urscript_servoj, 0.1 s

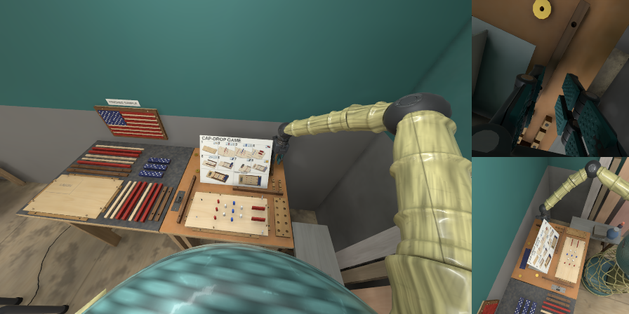R joints 103 21 41 79 -60 -50 30, 852 -129 944, -3 7 -100, 18 -98 -7, 25. Torso joints 835. Base. Camera 130 12 1684, 69 11 -72, 16 -99 0
servoj([1.7930, 0.3674, 0.7224, 1.3820, -1.0471, -0.8646, 0.5274])
rq_move(197)
set_torso([0.835])
set_base([0.000, 0.000, 0.0000])

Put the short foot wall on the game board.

servoj([1.7485, 0.3235, 0.7103, 1.2970, -1.0169, -0.8395, 0.6130])
set_base([0.000, 0.000, -0.0001])
